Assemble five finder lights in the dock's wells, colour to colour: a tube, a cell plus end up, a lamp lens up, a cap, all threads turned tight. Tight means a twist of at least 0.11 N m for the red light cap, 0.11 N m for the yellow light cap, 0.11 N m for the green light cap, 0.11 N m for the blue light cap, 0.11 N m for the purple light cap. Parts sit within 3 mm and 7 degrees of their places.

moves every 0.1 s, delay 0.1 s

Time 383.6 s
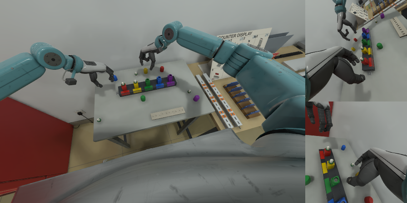C560 R494597372494600492420500560032t515514624i515579626m506544574e576550322 L443597339500600500428500430044t515483624i524424626m506424625e384548264

hold
hold
R501501500500500500500
hold
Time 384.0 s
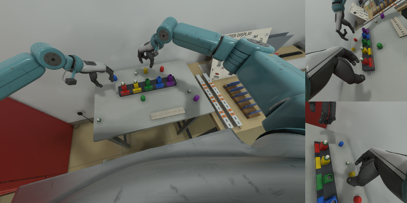C560 R494596373500600500419500558032t515514624i515579626m506544574e576549322 L443597339500600500428500430044t515483624i524424626m506424625e384548264

R500500500
L500499500
Re501500502 Le499502501
R500499500
Re502505503 Le498506502
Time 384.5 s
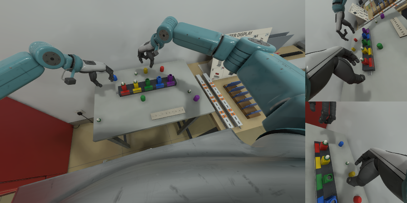C560 R494595373500600500419500558032t515514624i515579626m506544574e576548322 L443595338500600500428500430044t515483624i524424626m506424625e384547264

Re502507504 Le497508502
R500500499e503510505 L500500500e496510503
Re503510506 Le496510504
Re503511507 L500498500e496511504
